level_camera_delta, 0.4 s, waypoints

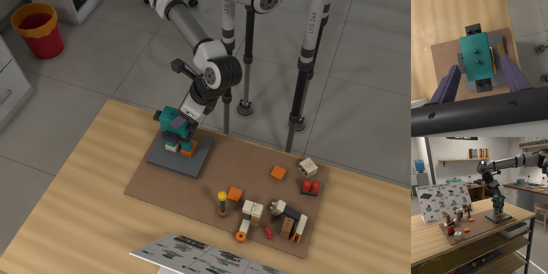R -102 819 637, -48 85 19, 37 0 93, 62. Base. Camera 1025, -4 82 56, 100 5 0

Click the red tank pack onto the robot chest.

R590484474500459500500 B500500501
